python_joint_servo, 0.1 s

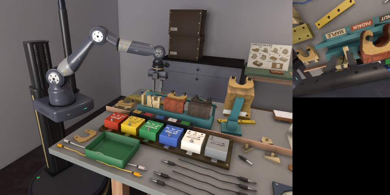R joints -35 53 46 0 82 112, 550 349 159, -1 0 -100, 97 23 -1, 34. Torso joints 528. Base. Camera 1209 -583 578, -58 72 -38, 78 63 1
arm.servo_j([-0.615, 0.931, 0.795, 0.006, 1.423, 1.957])
arm.gripper.move(0.034)
torso.move(0.528)
base.move(0.000, 0.000, 0.000)

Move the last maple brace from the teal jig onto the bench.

arm.servo_j([-0.581, 0.951, 0.748, 0.003, 1.448, 1.923])
